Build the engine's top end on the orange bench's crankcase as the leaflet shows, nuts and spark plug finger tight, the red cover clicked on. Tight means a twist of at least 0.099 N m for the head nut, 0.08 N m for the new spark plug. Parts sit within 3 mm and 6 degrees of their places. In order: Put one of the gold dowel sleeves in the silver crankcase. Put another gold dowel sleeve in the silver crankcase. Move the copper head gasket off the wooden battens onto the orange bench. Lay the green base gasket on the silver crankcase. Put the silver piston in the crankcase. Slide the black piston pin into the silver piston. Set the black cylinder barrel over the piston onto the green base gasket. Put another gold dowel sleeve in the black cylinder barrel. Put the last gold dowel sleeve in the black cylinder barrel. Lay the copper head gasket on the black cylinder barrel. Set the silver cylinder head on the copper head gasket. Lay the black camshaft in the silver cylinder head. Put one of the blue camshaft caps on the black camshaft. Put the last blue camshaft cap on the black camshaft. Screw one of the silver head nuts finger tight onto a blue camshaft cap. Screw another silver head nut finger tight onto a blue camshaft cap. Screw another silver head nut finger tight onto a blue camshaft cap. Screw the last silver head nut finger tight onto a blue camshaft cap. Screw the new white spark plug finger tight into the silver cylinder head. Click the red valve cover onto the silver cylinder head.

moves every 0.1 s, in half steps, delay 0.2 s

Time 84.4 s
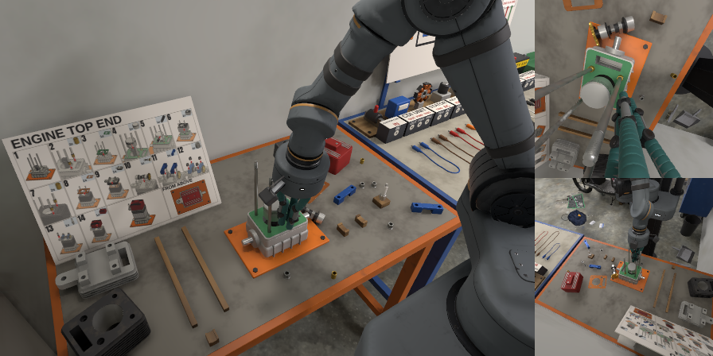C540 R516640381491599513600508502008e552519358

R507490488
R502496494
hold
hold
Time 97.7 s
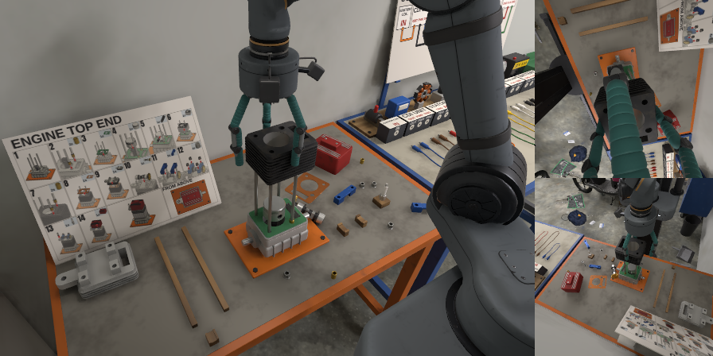C540 R504600390500600499412501548107e552513360

R503552499
R502560496501502498500
R502556496
R503546497
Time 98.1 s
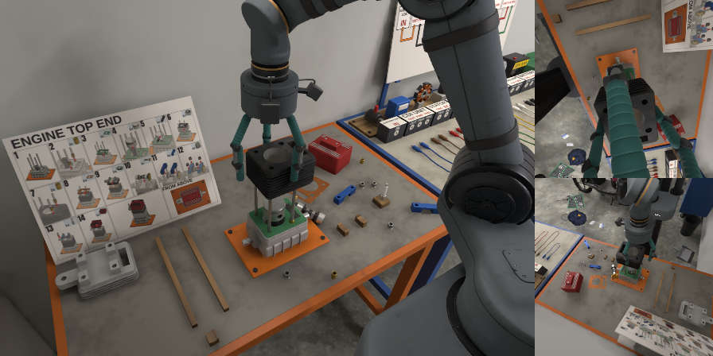C540 R504612390499600498412500548107e551516362

R503534497
R501520498
R502508496
R502498496
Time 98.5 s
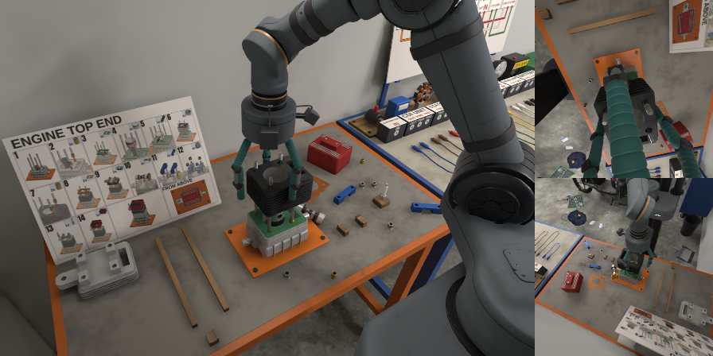C540 R504624390499600499413500549107e548519364

hold
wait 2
R503490499
R503496499
R503500499
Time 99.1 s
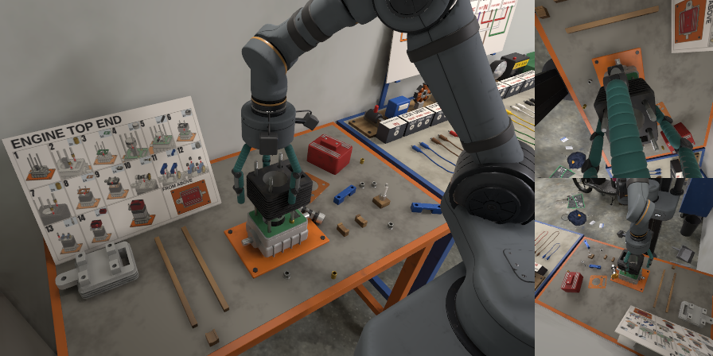C540 R504626390500600499413500549107e547520365

R503500499
R503500499
R503500499
R503500499
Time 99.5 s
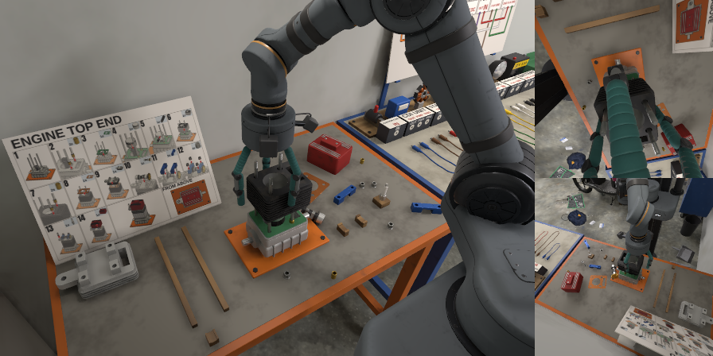C540 R504627390499600498413500548107e546521365

R503500499
R503500497
R503500499
R503500499
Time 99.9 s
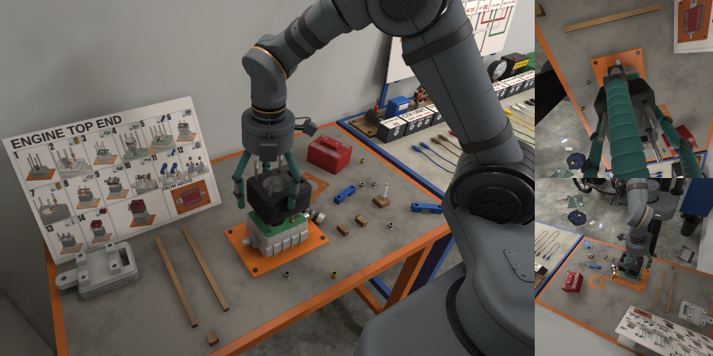C540 R504629390500600498413500548107e546522366

R503500499
R502500496
R501500498
R501500498
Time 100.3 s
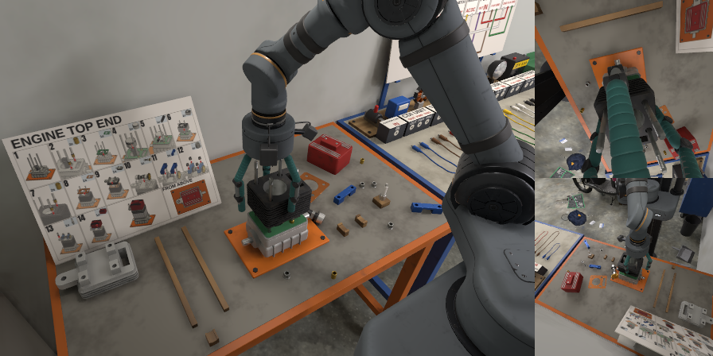C540 R504632390500600498413500549107e545523366

R503500499
R503500499
R503500497
R503500497
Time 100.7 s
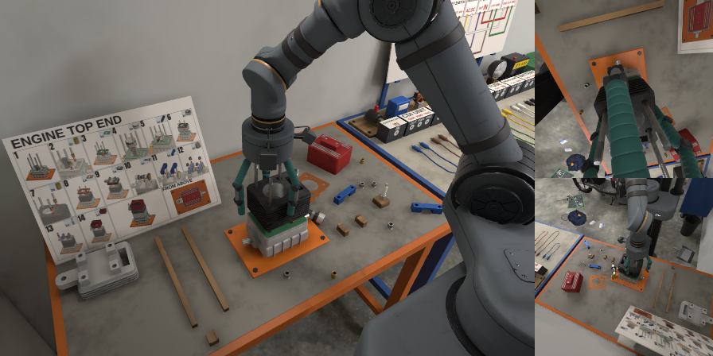C540 R504635390500600499413500548107e544524367

R503500499
R503500499
R501500498
R501500498
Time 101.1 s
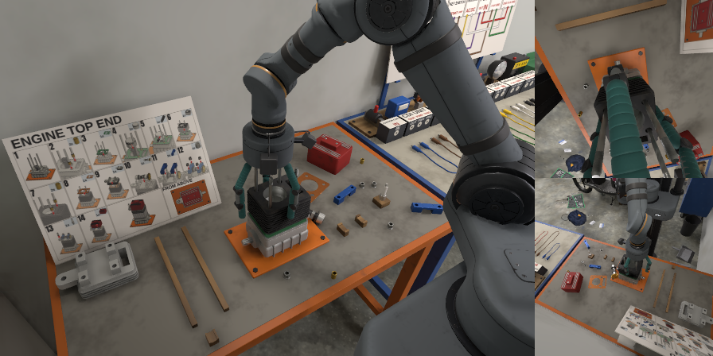C540 R504637390500600499412500548107e543525368

R501500498
R503496499
R503488499
hold
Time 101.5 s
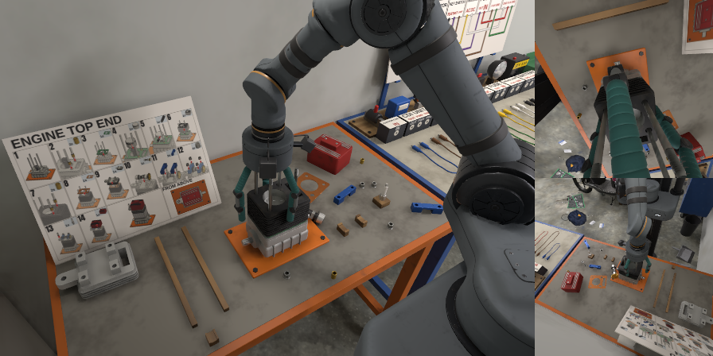C540 R504639390499600499413500549107e542526368

hold
hold
hold
hold
